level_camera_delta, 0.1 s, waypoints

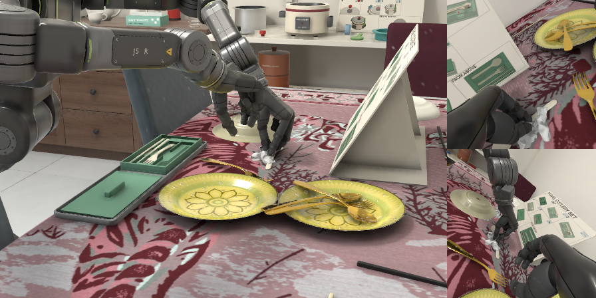R 29 319 1094, 18 97 18, 68 -25 69, 25, tips 15 27 124, 24 67 125, 6 67 125, -10 40 66, -21 39 59. L 104 426 1259, -10 99 -13, -93 -5 37, 0, tips 19 -40 125, 26 -51 126, 6 -42 123, -10 -42 56, -22 -42 51. Base. Camera 1197, 0 32 95, 100 1 0

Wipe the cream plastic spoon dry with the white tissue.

R500500500500500500499t500500500i500500500m500500499r500501499l501500500 L503500512500500500500t498488496i496508497m500499500r500500500l500500501 B500500500
